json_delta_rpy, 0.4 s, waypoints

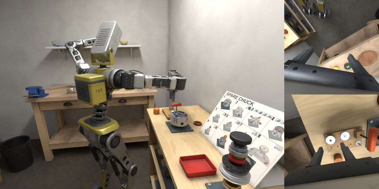R 510 -256 120, -1 0 -100, -69 -72 1, 56. L 332 316 410, 0 0 -100, 0 100 0, 110. Base. Camera -552 -799 509, 74 60 -28, 62 -78 -3

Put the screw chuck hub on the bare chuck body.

{"right": {"position": {"x": 3.2, "y": 2.5, "z": -71.6}, "rotation": {"roll": 0.0, "pitch": -0.7, "yaw": -0.1}}, "left": {"position": {"x": -0.3, "y": -0.3, "z": 0.2}}}
